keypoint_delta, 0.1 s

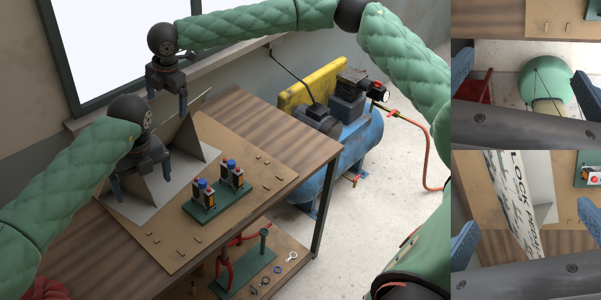R -177 719 1009, -8 99 6, 80 10 -59, 110. L -198 725 690, -1 100 2, 84 0 54, 110. Camera 1050, -1 66 75, 100 1 0

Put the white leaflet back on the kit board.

R501502502 L500500500
